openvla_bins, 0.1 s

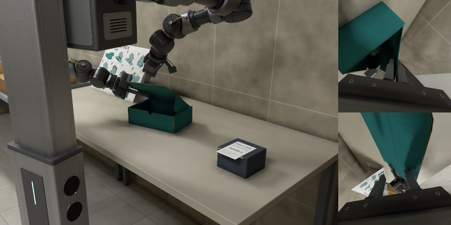R -80 -144 1468, -26 57 78, -47 63 -62, 51. L -113 -88 1571, 94 33 4, 32 -93 17, 7. Base. Camera 1353, 0 -94 -34

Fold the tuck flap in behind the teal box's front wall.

125 136 127 133 128 126 117 128 128 128 128 128 128 1 128 128 128
